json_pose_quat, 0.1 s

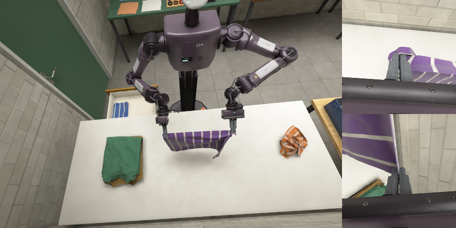R 536 -191 1138, 82 1 -58, 58 0 82, 2. L 538 190 1142, 82 0 -57, 1 -100 1, 2. Base. Camera 845 -99 2014, -45 -6 -89, 5 100 -9
{"right": {"position": [0.536, -0.191, 1.138], "rotation": [0.322, 0.626, 0.629, 0.329], "gripper": 0.002}, "left": {"position": [0.538, 0.190, 1.142], "rotation": [0.002, 0.887, 0.004, 0.462], "gripper": 0.002}, "base": [0.000, 0.000, 0.000]}

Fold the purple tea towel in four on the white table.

{"right": {"position": [0.537, -0.192, 1.138], "rotation": [0.324, 0.626, 0.629, 0.328], "gripper": 0.000}, "left": {"position": [0.538, 0.191, 1.142], "rotation": [0.000, 0.886, 0.006, 0.463], "gripper": 0.001}}
